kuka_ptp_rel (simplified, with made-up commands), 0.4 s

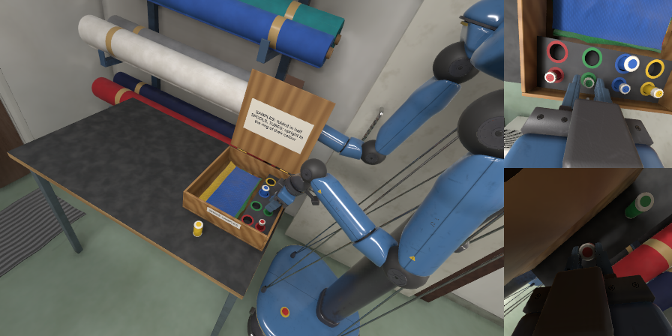R joints 2 1 95 23 -84 -64, 488 -141 68, 21 39 -90, 88 -47 0, 29. L joints -24 -18 121 -8 -86 24, 368 120 104, 31 1 -95, 1 -100 0, 30. Torso joints 773. Base. Camera 323 699 753, 19 -72 -67, -87 -44 22

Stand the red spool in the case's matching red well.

R: PTP_REL {A1 0.91, A2 -12.36, A3 14.98, A4 -0.56, A5 -1.78, A6 2.36}
R: GRIP(25.3)
L: PTP_REL {A1 12.30, A2 2.27, A3 2.11, A4 6.47, A5 -1.62, A6 -20.55}
L: GRIP(32.2)
